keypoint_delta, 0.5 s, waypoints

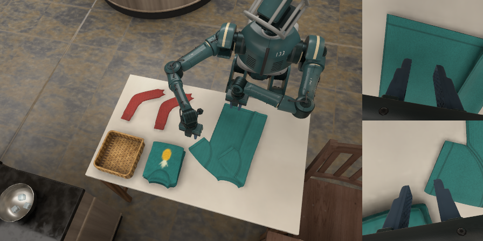R -52 1325 598, 0 100 -1, 93 0 -37, 32. L 187 1328 761, 0 100 -2, 93 -1 -37, 32. Base. Camera 1407, -7 88 46, 100 8 0

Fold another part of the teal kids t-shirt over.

R510529462499500500499500500 L456532539501499501501499502 B500500500
